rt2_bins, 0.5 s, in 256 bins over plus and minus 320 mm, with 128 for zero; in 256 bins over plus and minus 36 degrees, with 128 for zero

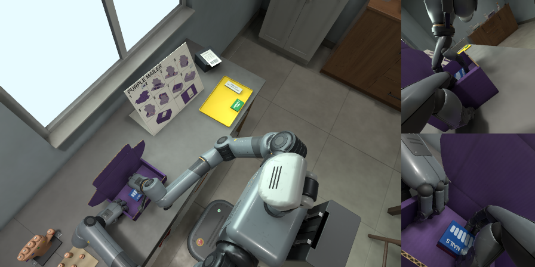R 525 125 39, 0 -1 -100, 100 -1 0, 50, tips 17 11 124, 26 78 124, 6 78 124, -15 78 121. L 524 247 17, -1 -24 -97, 2 97 -24, 3, tips 17 -40 121, 25 -60 124, 6 -60 125, -14 -61 121. Camera 189 248 1232, 19 -40 -90, -83 -55 6

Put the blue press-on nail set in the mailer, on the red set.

0 128 128 126 128 128 128 161 128 128 128 128 128 128 128 128 128 128 128 128 128 128 128 128 128 128 255 128 128 128 128 128 128 128 128 128 128 128 128
